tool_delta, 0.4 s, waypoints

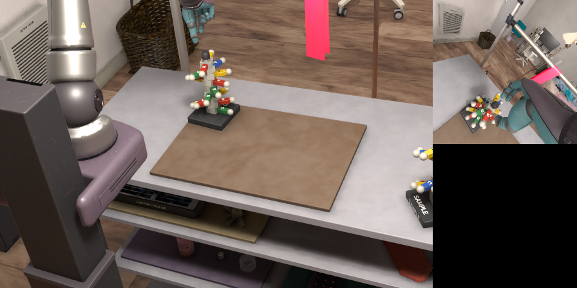R -155 864 1641, 0 100 0, 12 0 99, 39, tips 15 19 124, 24 74 125, 6 74 125, -10 40 66, -22 39 59. Base. Camera 1176, -7 60 79, 99 12 0

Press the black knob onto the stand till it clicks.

R504486491501500500501t500500500i500501500m500500500r500500500l501500501 B500500500
